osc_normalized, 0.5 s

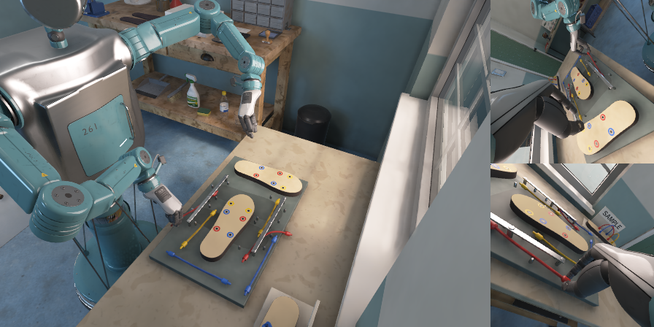R 392 -42 47, 0 2 -100, 98 -21 0, 0, tips 15 36 124, 16 58 126, 7 44 65. L 484 307 199, 32 5 -95, -14 99 0, 9, tips 15 -29 124, 15 -63 125, 6 -44 74. Base. Camera 841 -498 817, -32 68 -65, 89 45 3

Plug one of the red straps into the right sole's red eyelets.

[-0.188, -0.046, 0.291, 0.000, 0.000, 0.000, 1.00, 0.000, 0.000, 0.000, 0.000, 0.000, 0.000, 0.000, 0.007, -0.004, 0.000, 0.000, 0.000, 0.000, 0.000, 0.000, 0.82, 0.000, 0.000, 0.000, 0.000, 0.000, 0.000, 0.000, 0.000, 0.000, 0.000, 0.000, 0.000]
